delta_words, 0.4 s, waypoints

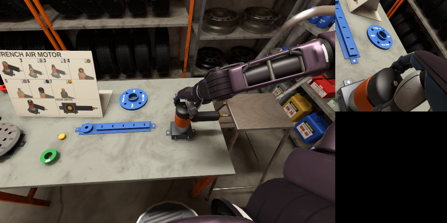R 59 412 329, 1 100 -1, -60 1 80, 62, tips 13 2 105, 20 77 105, 5 77 106, -9 34 53, -19 33 49. Base. Camera 583, 0 79 61, 100 0 0

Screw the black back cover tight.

R left 1 up 1 away 2 ccw 32 tipleft 1 open 1t500500500i500500500m500500500r500500502l501500501 B500500500
